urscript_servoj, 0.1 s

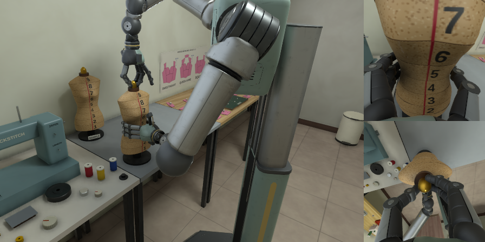R joints 122 38 -119 123 -70 16 -55, 446 -182 381, -1 0 -100, -69 -72 1, 18, tips 0 -17 144, 23 11 145, 0 18 147, -23 77 145. L joints 27 13 -104 84 54 -8 123, 443 -181 186, 74 -67 -4, -67 -74 0, 100, tips 0 62 146, 23 -60 147, 0 -55 148, -23 -60 147. Torso joints 860. Base. Camera 183 822 674, 4 -91 -41, -100 -7 5
servoj([2.1221, 0.6650, -2.0736, 2.1389, -1.2247, 0.2878, -0.9627]) # right
rq_move(219) # right
set_thumb([0.000, -0.017, 0.144]) # right
set_index([0.023, 0.011, 0.145]) # right
set_middle([0.000, 0.018, 0.147]) # right
set_ring([-0.023, 0.077, 0.145]) # right
servoj([0.4712, 0.2196, -1.8151, 1.4615, 0.9454, -0.1473, 2.1462]) # left
rq_move(53) # left
set_thumb([0.000, 0.062, 0.146]) # left
set_index([0.023, -0.060, 0.147]) # left
set_middle([0.000, -0.055, 0.148]) # left
set_ring([-0.023, -0.060, 0.147]) # left
set_torso([0.860])
set_base([0.000, 0.000, 0.0000])

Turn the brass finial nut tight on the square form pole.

servoj([2.0956, 0.6797, -2.0348, 2.1387, -1.2511, 0.2740, -0.6007]) # right
rq_move(249) # right
set_thumb([0.000, 0.012, 0.128]) # right
set_index([0.023, -0.008, 0.136]) # right
set_middle([0.000, -0.011, 0.134]) # right
servoj([0.4703, 0.2197, -1.8157, 1.4612, 0.9469, -0.1464, 2.1454]) # left
rq_move(83) # left
set_thumb([0.000, 0.027, 0.145]) # left
set_index([0.023, -0.040, 0.149]) # left
set_middle([0.000, -0.041, 0.148]) # left
set_ring([-0.023, -0.039, 0.148]) # left
set_base([0.000, 0.000, 0.0003])
